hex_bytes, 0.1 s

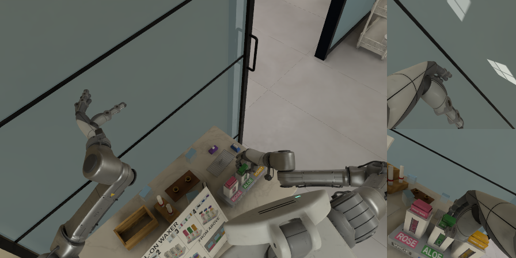R 122 1289 671, -30 95 0, -72 -23 65, 24, tips 15 30 133, 26 70 136, 7 70 135, -11 47 60. L -327 709 617, 34 8 94, 94 1 -34, 104, tips 9 10 133, 25 -112 135, 7 -113 135, -11 -113 131. Base. Camera 1438, -7 82 57, 100 8 0

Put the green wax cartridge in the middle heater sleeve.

800800800800800800A4D8007E68048008197FF8008168008007EC826800800800800800800000800800800800800800800800800800800800800800800
